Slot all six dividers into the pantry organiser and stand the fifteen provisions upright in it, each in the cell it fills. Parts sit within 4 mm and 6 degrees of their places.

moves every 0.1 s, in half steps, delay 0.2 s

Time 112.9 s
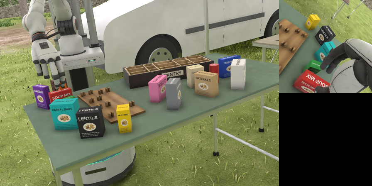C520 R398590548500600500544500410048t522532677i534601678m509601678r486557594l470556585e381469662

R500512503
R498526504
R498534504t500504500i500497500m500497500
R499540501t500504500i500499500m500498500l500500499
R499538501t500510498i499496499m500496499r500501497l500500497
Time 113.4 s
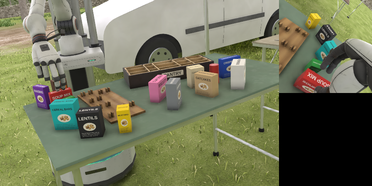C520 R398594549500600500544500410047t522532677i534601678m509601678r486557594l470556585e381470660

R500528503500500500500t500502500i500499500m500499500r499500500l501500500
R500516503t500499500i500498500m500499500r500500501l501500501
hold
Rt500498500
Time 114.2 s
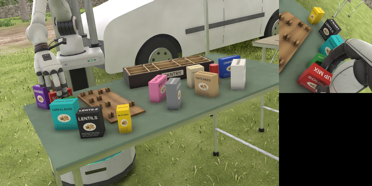C520 R398602549500600500544500410039t521537677i534596678m509597678r486557594l470556585e381473656

Rt500504500i500496500m500495500
Rt500499500i500496500m500495500
Rt500501500i500501500m500499500
Rt500508498i500498499m500498498r500500498l500500499
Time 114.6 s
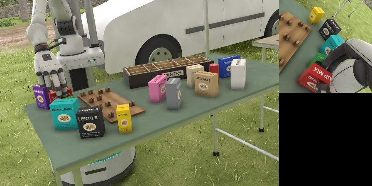C520 R398602549500600500544500410031t522540677i534592678m509591678r486557594l470556585e381473656

Rt501517496i499495498m500495497r500500496l500500496
R500496503t501519495i499492498m500492497r500500496l501500496
R500490503r500500496l501501496
R501480501i499491498m499491497r500500496l501501496
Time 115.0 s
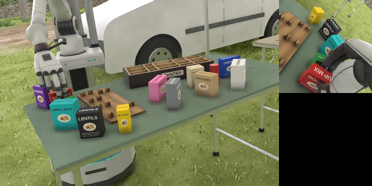C520 R398602549500600500544500410028t522543676i534592677m509592678r486557590l470556581e381473656

R511462509500502500500r500500496
R524444519r500501496l500501497
R543442534500504500500m500491497r500501496l500501497
R561450547500506500500
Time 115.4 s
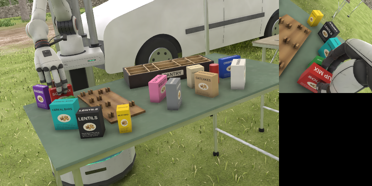C520 R401594550500600500543500410027t521543676i534591678m508591678r486557585l470557577e382469662

R574464554501506501500i499492498r499501496l500501497
R575474556501504501500
R568482551501504499500
R561484547501504499500t502517495r500502499l500501499
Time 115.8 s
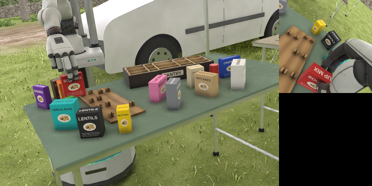C520 R416586561500600500539500408027t521543676i534591678m509591678r486558581l469558573e387463674

R554488542501504499500
R550488538501504499500
R547488535501504499500r499502499
R544488532500504500500
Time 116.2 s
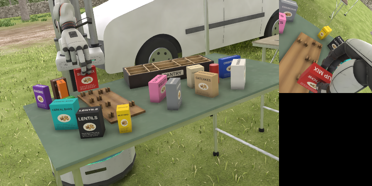C520 R428584571500600500536500407027t522543676i534591678m509591678r486560580l469559573e389460682

R543490534501504499500
R543488534501504499500
R543490534
R547488535500504500500
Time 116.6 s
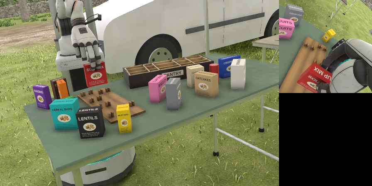C520 R438582578500600500533500406027t522543676i534591678m509591678r485561579l469559572e390459687

R551488540
R557486542501504499500
R564488550501506499500
R571490554501506499500
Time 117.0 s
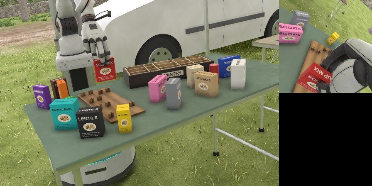C520 R450579586500600500531500405027t522543676i534591678m509591678r485561579l469559572e392458691

R578492559501506499500
R582494560501506499500
R583498564500506500500
R582500563500506500500
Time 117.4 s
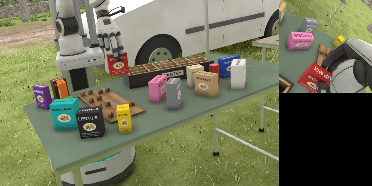C520 R467578598500600500526500403027t522543676i534591678m509591678r485561579l469559572e395458694

R576504557501506499500
R565510548
R543512534503502500500
R521512519501502499500
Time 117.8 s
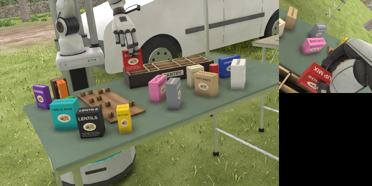C520 R484579610499600499522499402027t522543676i534591678m509591678r485561579l469559572e401459694

R507508507
R499502501501500499500
hold
hold
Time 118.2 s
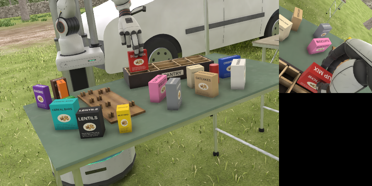C520 R487581613499600500520500402027t522543676i534591678m509591678r485561579l469559572e404460693

hold
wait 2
R496498501
hold
hold
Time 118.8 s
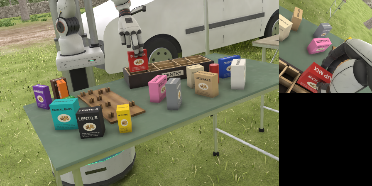C520 R487581613500600500520500402027t522543676i534591678m509591678r485561579l469559572e403460693

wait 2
R497500500499500499500
R497506503497498497500
R497510503
R497514503
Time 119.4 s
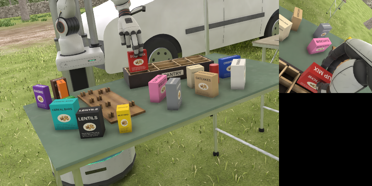C520 R487582613500600500521500402027t522543676i534591678m509591678r485561579l469559572e403460693

R497514500
R497510500499500499500
R497506500
hold
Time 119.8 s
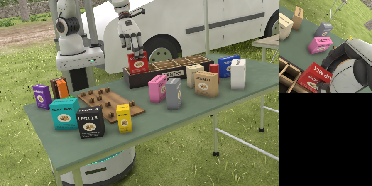C520 R487585613501600499521499402027t522543676i534591678m509591678r485561579l469559572e405461692

hold
hold
R497502503
R497510503
R499526501
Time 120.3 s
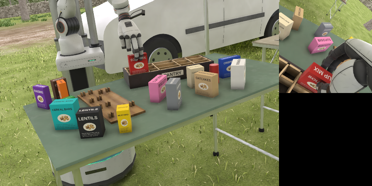C520 R486586613501600498521498402027t522543676i534591678m509591678r485561579l469559572e405461692

R499538501
R499546501
R499544501
R496530501
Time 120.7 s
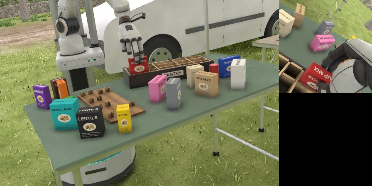C520 R487593613501600499521498402027t522543676i534591678m509591678r485561579l469559572e409463689

R496514501t500512497i499493498m500493498
R497504500t500504499i500498499m500498499
Rt500499500i500501500m500501500
Rt500499500i500502500m500501500
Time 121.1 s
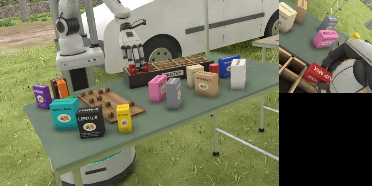C520 R486599613501600499522498402027t522543676i534591678m509591678r485561579l469559572e412464688

Rt500499500i500502500m500502500
R499498501t500498500i500502500m500502500
Rt500496500i500503500m500504500
Ri500502500m500503500
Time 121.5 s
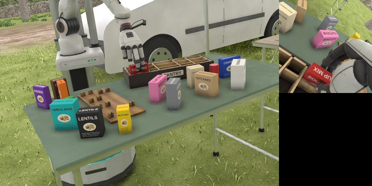C520 R486599613501600498521498402033t522540676i534594678m509594678r485561579l469559572e412464688

Rr500500504l500500503
Rt500499500i500501500r500499506l501497507
R496496501t500497500i500503500m500502500r500497510l501498504
R486492500500502500500t500492500i500508500m500508500r500498506l501498507
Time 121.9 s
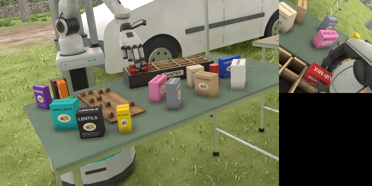C520 R486599613501600498521498402039t521537676i534596678m509597678r485561583l469558576e412464688

R472488496500508500500t500487500i500513500m500513500l501499506
R446486493500518500500t500483500i500516500m500516500r500500503l501499505
R424484490500524500500t500485500i500514500m500514500r500500503
R407482486500530500500l501499501
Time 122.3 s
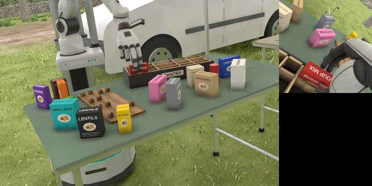C520 R480597612501600498515498401065t521524676i534610678m509610678r486559590l469556583e408462689

R400484485501532501500r500499502
R397486485501532501500
R397486485501532501500
R397486485501534501500
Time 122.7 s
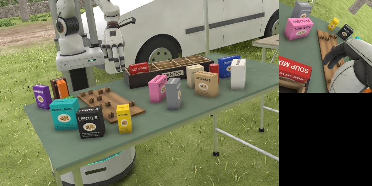C520 R459594609502600499491499400083t521514676i534618678m509618678r486558593l470555584e399459693

R396486483500534503500r500500501
R396486483501534504500
R394484485501534504500
R397484485500532503500
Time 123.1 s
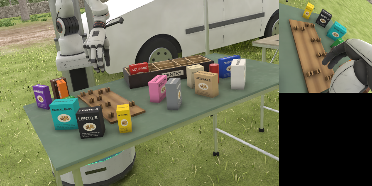C520 R437591605501600499466500406083t521514676i534618678m509619678r486557594l470555584e392457697

R397486485500532503500
R396486486500534503500
R397488485500534503500
R396490483500534503500
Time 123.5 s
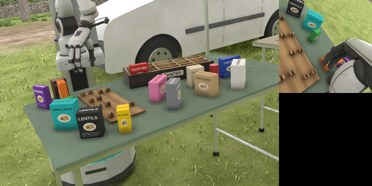C520 R415588602501600500444501417083t521514676i534618678m509619678r486557594l470555584e387457700

R397496485500534503500
R403504485500532503500
R413512486501528504500
R435514490501520504500
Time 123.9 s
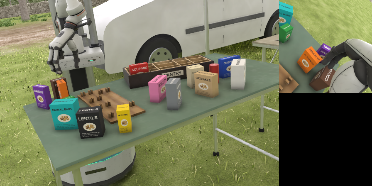C520 R393587599502600500425501433083t521514676i534618678m509619678r486557594l470555584e385457699

R459510495498514504500
R480504497
R494500500
hold
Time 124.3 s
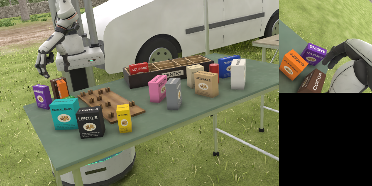C520 R383589597501600500418501442083t521514676i534618678m509619678r486557594l470555584e385457696

R500500500500500500500
R500500500
hold
hold
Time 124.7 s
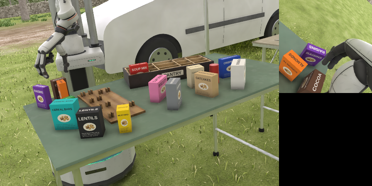C520 R383589597500600500418500442083t521514676i534618678m509619678r486557594l470555584e386457695

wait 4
R501506501
R501514501
R499526501
R499536501t500503500i500497500m500497500
R499542501t500504500i500498500m500498499
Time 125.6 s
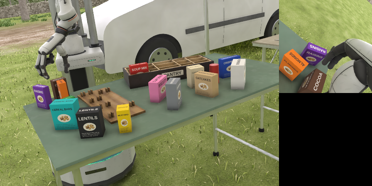C520 R383592597500600500419500442083t521514676i534618678m509619678r486557594l470555584e386458693

R499540501t500510500i499495500m500495499r500500497l500501498
R499528501t500502500i500499500m500499500r500499500l500501500
R499516501t500506500i500496500m500496500r500500498l500501498
R499508501t501511499i500493500m500493499r500500496l501501496
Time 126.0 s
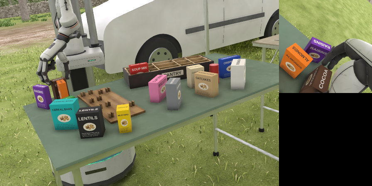C520 R383601597500600501419500442073t521521677i533614678m509615677r486557592l470556583e388459686

Rt501518498i499490499m499490498l501501496
Ri499492499r500500496l501501496
R500496500t501517498i499490499m500490499r500501496l501501497
R501488501r500501496l501501497
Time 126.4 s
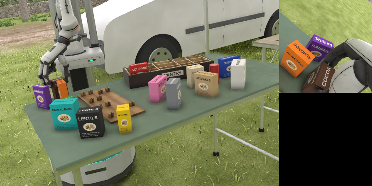C520 R383602597500600500418500442064t522525676i533610678m509611677r486557589l470557580e389459685

R503478503500498500500t501518497i500490499r500501496l500501497
R513456505500492500500r500501496l500501497
R528436506500486500500
R552430511500476500500r499501497l500501497
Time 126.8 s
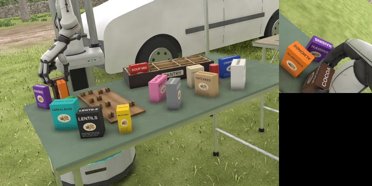C520 R384599598500600500419500441063t522525677i534609678m509609678r486558584l470558576e387458690

R575438517500464500500
R591452521501456499500r499502498
R601462522501454499500
R605468524501452499500
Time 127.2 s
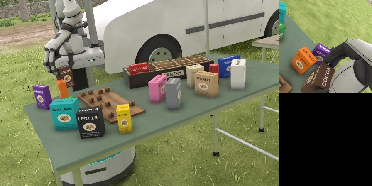C520 R397585600499600500434499425063t522525676i534609678m509609678r486559580l469560573e384456704

R607470525501452499500
R605470527502452496500
R605470527502452496500
R604470528503452497500
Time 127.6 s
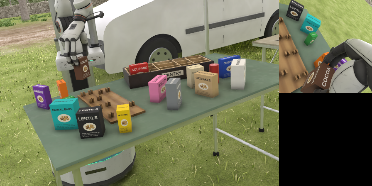C520 R420578605498600499464499407063t522525676i534609678m509609678r485560580l469560572e380456710

R605470530503454497500
R607470531502454496500
R604472534502452496500
R605474535502452496500
